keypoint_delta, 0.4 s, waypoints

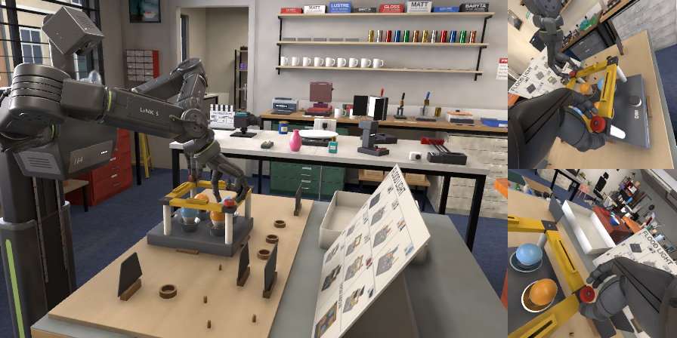R -54 310 885, -1 100 -1, 98 2 20, 33, tips 12 17 104, 20 62 106, 5 62 105, -8 33 53, -19 34 47. L -172 312 1095, -1 100 2, -44 -2 90, 33, tips 13 -17 104, 20 -63 105, 6 -63 105, -8 -33 53, -18 -33 47. Base. Camera 476, 1 26 97, 100 -3 0

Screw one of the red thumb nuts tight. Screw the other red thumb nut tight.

R502501497531501460472500545t500500500i500500500m499500500r500500503l500500501 L500499501470500458536498534t500500500i500501500m500500500r500499502l501500501 B500500499
